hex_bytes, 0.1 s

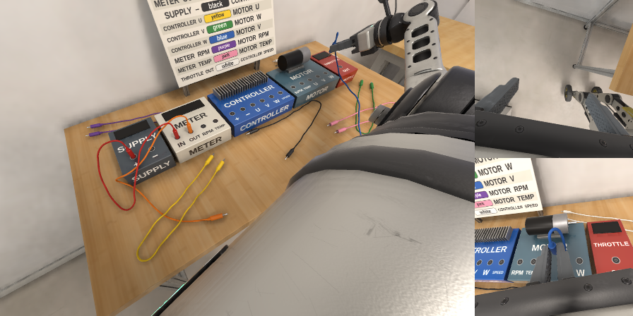R 322 306 665, -56 57 60, 73 0 68, 11. L -487 263 -177, -11 98 17, 83 0 56, 110. Base. Head -43 54. Camera 480, 0 81 58, 100 0 0

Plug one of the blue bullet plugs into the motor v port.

800800800800800800FFF800800800800800800000800800800800800
